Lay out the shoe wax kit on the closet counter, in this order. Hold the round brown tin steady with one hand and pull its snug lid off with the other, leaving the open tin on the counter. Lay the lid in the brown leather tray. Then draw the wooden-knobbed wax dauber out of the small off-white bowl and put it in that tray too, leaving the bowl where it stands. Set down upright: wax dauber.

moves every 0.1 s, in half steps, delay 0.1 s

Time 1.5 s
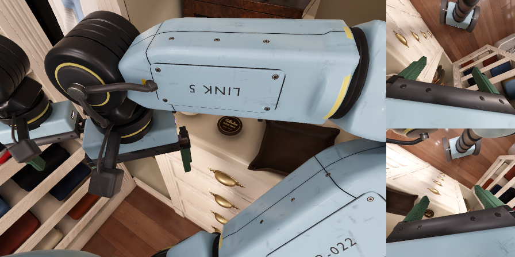C550 R476583295500600500402500481110e549534277 L433593310501600500402501480110e359551303

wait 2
R502498504500502500500
R505498507502504502500
R510496513502508504500e509506489
R514496518504512504500e512508484
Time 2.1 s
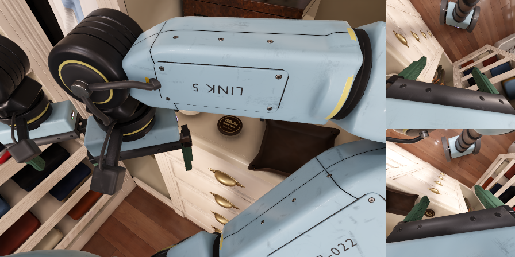C550 R477583296499600501401499483110e549535277 L433593310501600500402501480110e359551303

R517494524505514505500e514512484
R521492528505516507500e518516482
R526492531507520507500e520518480
R532494534507524507500e522522479
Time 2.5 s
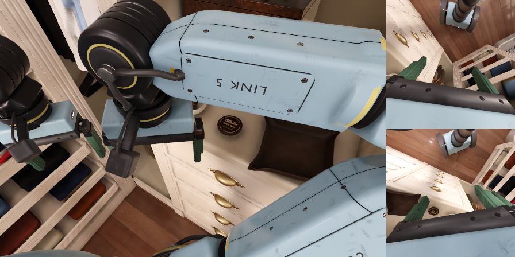C550 R482581302494600505400494496110e554538272 L433592310501600500402501480110e359551303

R537494538505524509500e523526477
R541494539505526511500e525532477
R547498543507528511500e528536479
R551502542505528511500e528540479
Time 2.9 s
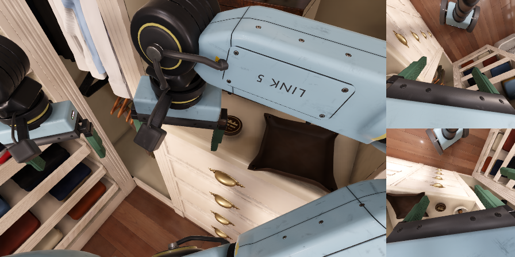C550 R489580310488599510402487513110e558543268 L433593310501600500402501480110e359551303

R553506542503528512500e526544483
R556512544503530512500e525548487
R558518546503530512500e523550489
R556524544501528512500e521552493
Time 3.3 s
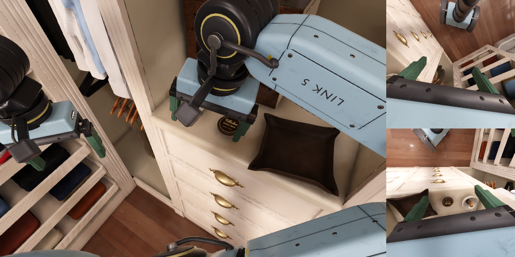C550 R502583321480597517410475536110e565556264 L433592310501600500402501480110e359551303

R553530542499526512500e518554500
R550538544497524510500
R544544545495522509500e512556515
R537550544495522507500e506550519
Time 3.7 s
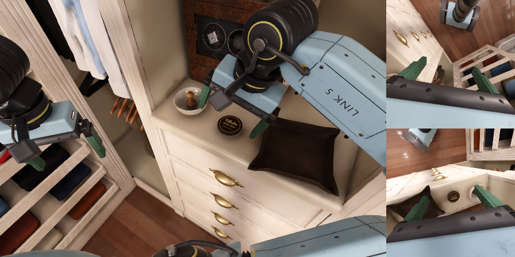C550 R512589329475595519419469550110e568565265 L433593310501600500402501480110e359551303

R531552543495520505500e505552524
R523554544492516503500e504552530
R515556545492514501500e498542536
R509556543492512499500e495536539
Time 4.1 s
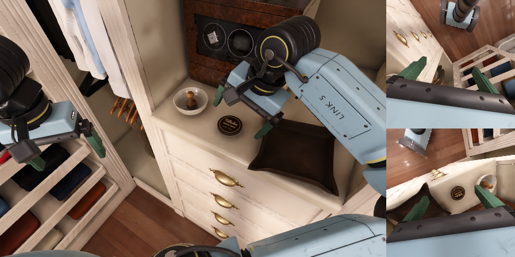C550 R518600339474595517428469562110e569576270 L433592310501600500402501480110e359551303

R505554542493510495500e491534541
R501552540493510493500e487528544 Le500500500
R497548539493508491500e485520546
R495542541495506489500e483512546 Le500498500
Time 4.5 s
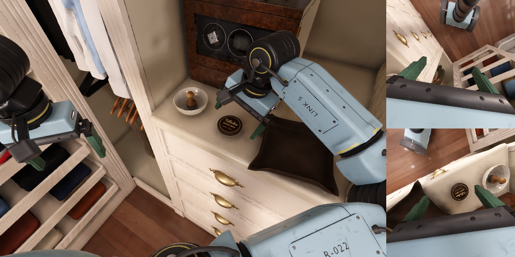C550 R519612348478597514432475569110e567584279 L433593310501600500402501480110e359551303

R494540537494504487500e483506542 Le500498498
R496532533498504484500e485502540
R498528530498504482500e484500538
R499524528498504482500e484496536
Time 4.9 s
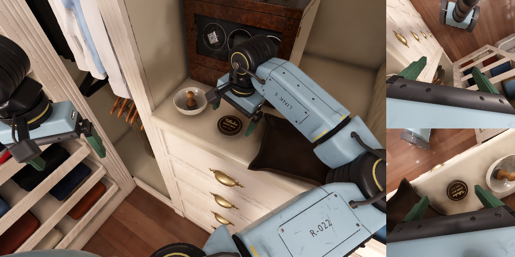C550 R517620356489599511432485572110e563586289 L433592310501600500402500480110e359551302

R499518528500502484500e483492530 Le500500498
R501514526500502484500e483492526
R505510522500502484500e485490524 Le500506502
R504506520500502486500e486488520
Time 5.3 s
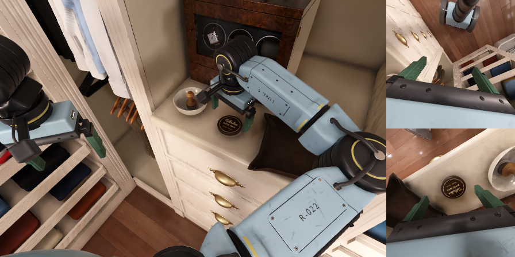C550 R518623362502599510433494574110e559584296 L433592310501600500402500480110e359550302

R504504518503502488500e490492515
R504502514503502490500e491488511
R505502509501502492500
R503500508501500494500
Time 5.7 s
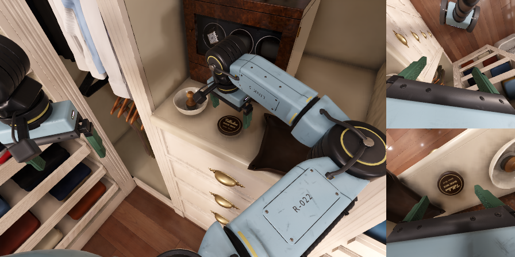C550 R519624365511599511434499575110e556581300 L433593310501600500402501480110e359551303

R501500506
R500500502500500498500
hold
hold
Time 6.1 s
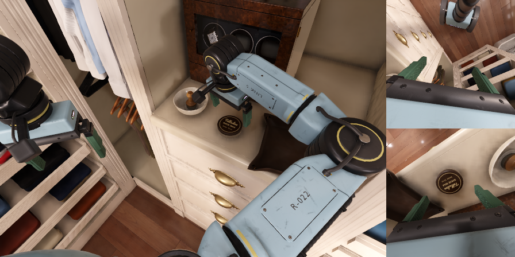C550 R519624366513598511433500575110e556581301 L433593310501600500402501480110e359551303

R502514500500500500486
R502530500
R502546500
R502554500
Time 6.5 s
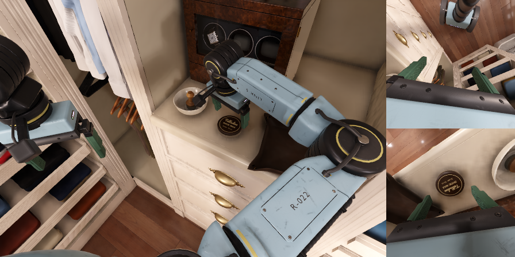C550 R519630366513598511433500575096e556583300 L433593310501600500402501480110e359551303

R502544500
R500526500
R498512500
hold
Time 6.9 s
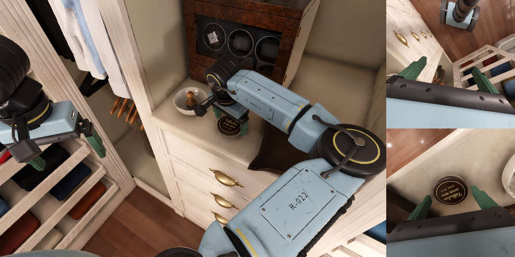C550 R519637366513599511434500575096e556585300 L433593310501600500402501480110e359551303

hold
R500500500502500500460
R500500500502500500460
R500500500500500500460
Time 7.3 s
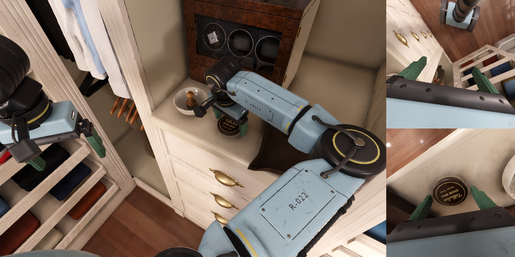C550 R519637366513598512434500575078e557585300 L433593310501600500402501480110e359551303

R500500500498500500460
R500500500500500500490
R500500500500500500490
R500500500500500500490
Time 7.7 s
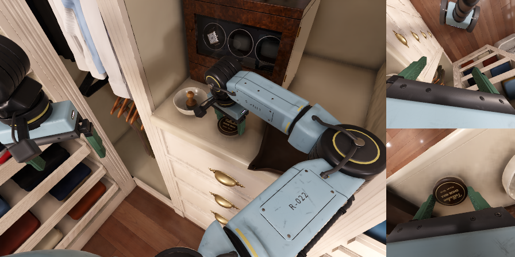C550 R519637366513598512434500575077e556585300 L433593310501600500402501480110e359551303

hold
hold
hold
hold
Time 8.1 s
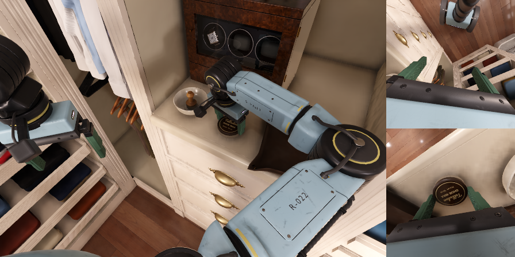C550 R519637366513598512434500575077e556585300 L433593310501600500402501480110e359551303

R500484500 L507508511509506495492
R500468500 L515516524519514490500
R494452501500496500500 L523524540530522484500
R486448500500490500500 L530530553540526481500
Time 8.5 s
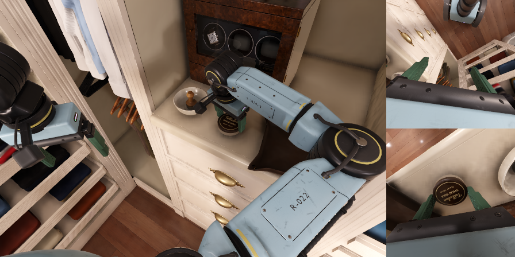C550 R519632366513598512433500574078e556584300 L435595314506599509401507487102e359552303

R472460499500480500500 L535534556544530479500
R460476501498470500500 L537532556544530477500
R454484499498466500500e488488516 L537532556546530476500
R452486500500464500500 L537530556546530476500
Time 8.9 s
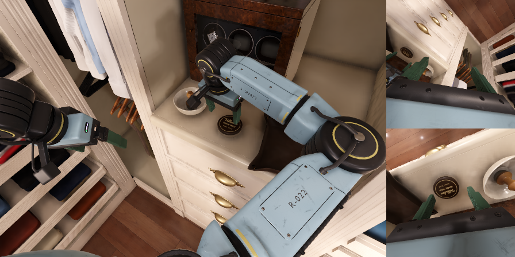C550 R512625366511598514421500562078e555582302 L443602326526589537404523514102e354558304

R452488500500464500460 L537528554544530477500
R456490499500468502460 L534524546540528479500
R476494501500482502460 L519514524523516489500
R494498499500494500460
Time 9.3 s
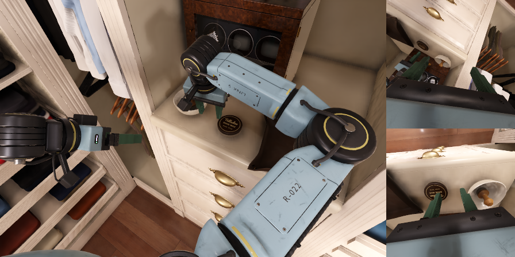C550 R503622366507598516408500540031e552580306 L450608336548570553413528541102e349570306

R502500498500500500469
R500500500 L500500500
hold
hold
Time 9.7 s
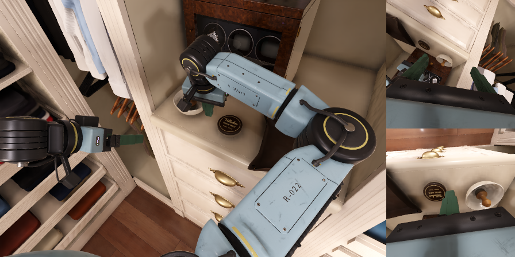C550 R503622365507598516408500540000e552580306 L450608336548570553413528541102e349570306

hold
R512502501500508500540
R522506501500518500540
R536508502500528500540
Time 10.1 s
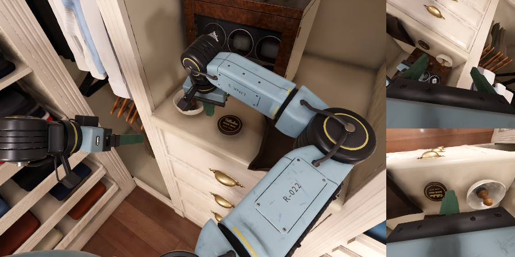C550 R504622366507598516410500544005e552580305 L450608336548570553413528541102e349570306

R546510501500534500540
R552512500500538500540
R549512502500536500540
R541508503500530500540
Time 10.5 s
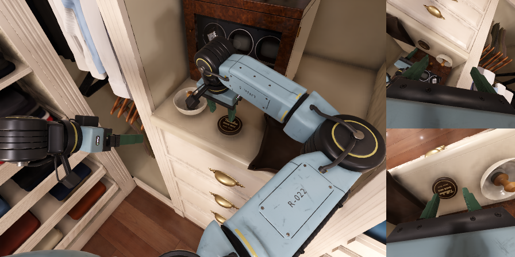C550 R515625366511599513426499568070e555582302 L450608336548570553413528541102e349570306

R528506501500522498500
R514504500
R504502500500504500500
hold
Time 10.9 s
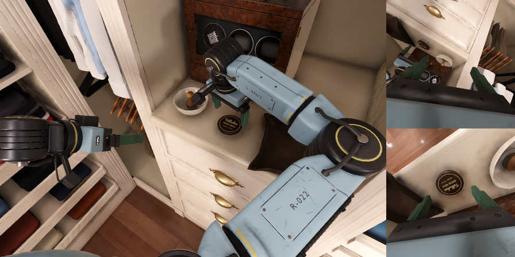C550 R519626366513598511434500575096e556582301 L450608336548570553413528541102e349570306

hold
R500514500500498500500
R500528500
R502542500
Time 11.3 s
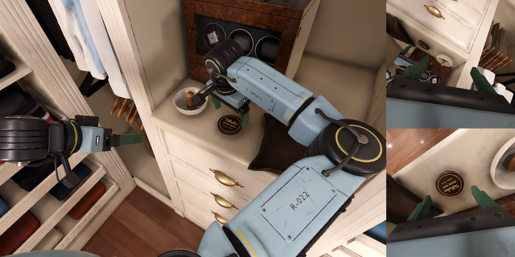C550 R519629366513599511433500575096e556583301 L450608336548570553413528541102e349570306

R502546502
R502538500
R500522500
R500510500
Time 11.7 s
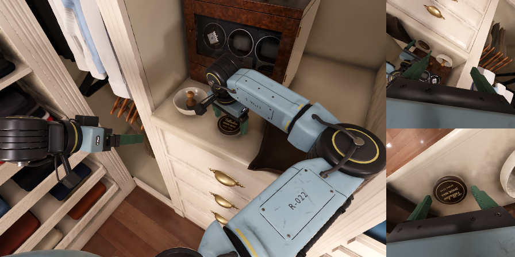C550 R519636366513599511434500575096e556585300 L450608336548570553413528541102e349570306

hold
hold
R500500500500500498460
R500500500500500498460
